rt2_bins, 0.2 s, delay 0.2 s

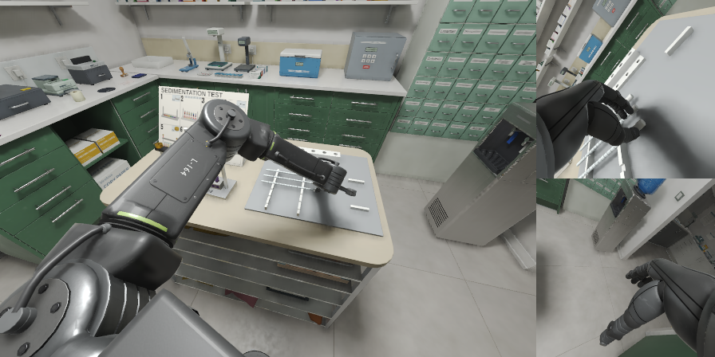R 415 -341 1111, 0 0 -100, 88 -48 0, 81, tips 13 -10 103, 18 89 104, 3 90 105, -11 90 102, -24 88 86. L 647 154 906, 14 19 -97, -94 -29 -20, 21, tips 13 -23 105, 20 -56 105, 6 -56 106, -9 -33 55, -18 -32 49. Base. Head 31 42. Camera 125 43 1395, 63 39 -67, 52 -85 0

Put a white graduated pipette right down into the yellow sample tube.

0 128 128 128 128 128 128 0 128 128 128 128 128 128 128 128 128 128 128 128 128 128 128 128 128 126 128 128 128 189 128 128 128 128 128 128 128 128 128 128 128 128 128 128 128 128 128 128 128 128
